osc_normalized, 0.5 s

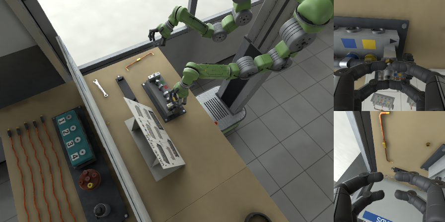R 522 -379 200, 65 -18 -74, -12 94 -33, 18, tips 19 -17 130, 18 17 131, -18 17 131, -18 -17 131. L 604 43 122, 34 1 -94, -2 100 0, 7, tips 19 11 130, 18 -13 130, -18 -5 129, -18 5 129. Base. Camera 961 501 1119, -25 -38 -89, -86 50 3

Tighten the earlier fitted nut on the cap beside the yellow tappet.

[0.000, 0.000, 0.000, 0.000, 0.000, 0.000, 0.72, 0.000, 0.000, 0.000, 0.000, 0.000, 0.000, 0.000, 0.000, 0.000, 0.000, 0.000, 0.000, -0.006, -0.028, 0.001, -0.002, -0.001, -0.375, 1.00, 0.000, 0.000, 0.000, 0.000, 0.000, 0.000, 0.000, 0.000, 0.000, 0.000, 0.000, 0.000, 0.000, 0.000, 0.000]
